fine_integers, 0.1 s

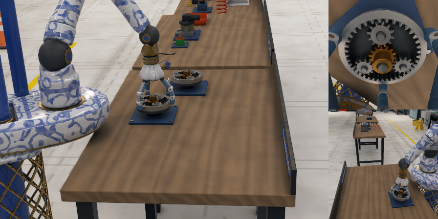R 405 39 64, -1 0 -100, -1 -100 0, 126, tips 0 -71 147, 61 34 147, -61 35 147. Base. Camera -162 -1794 821, 29 88 -38, 94 -34 -6
40477,3930,6396,-31388,197,90,12552,0,-7146,14726,6149,3419,14724,-6128,3477,14714,0,0,0

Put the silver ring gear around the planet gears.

40376,3905,6362,-31419,201,86,9883,0,-6856,14823,5760,3104,14823,-5718,3170,14818,17,4,-1
